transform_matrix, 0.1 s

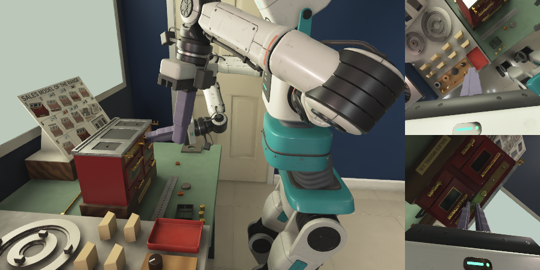R 544 18 218, 95 27 -15, 0 50 86, 15. L 364 340 364, 20 0 -98, -49 -86 -10, 0. Base. Camera 249 871 592, 11 -92 -38, -99 -12 -1
right matrix: -0.308 0.000 0.951 0.544 0.822 0.503 0.266 0.018 -0.479 0.864 -0.155 0.218; gripper: 0.015
left matrix: 0.848 -0.493 0.196 0.364 -0.502 -0.865 -0.001 0.340 0.170 -0.098 -0.981 0.364; gripper: 0.000
base: 0.000 0.000 0.000

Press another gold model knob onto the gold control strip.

right matrix: -0.309 0.000 0.951 0.551 0.822 0.503 0.267 0.017 -0.478 0.864 -0.155 0.218; gripper: 0.000
